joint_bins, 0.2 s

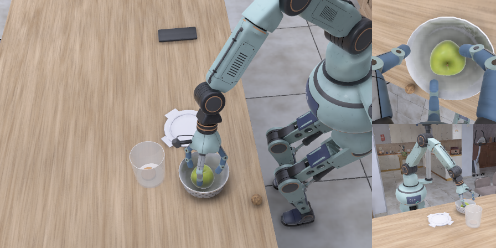R joints -29 33 95 20 29 120, 467 341 843, 11 34 -94, -30 -89 -35, 83, tips 0 -50 147, 45 27 146, -40 23 146. Torso joints 212. Camera 538 1136 2040, -2 -64 -77, -100 8 -4

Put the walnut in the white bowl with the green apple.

128 123 127 124 134 133 138 128 129 128 126 127 128 128 128 128 128
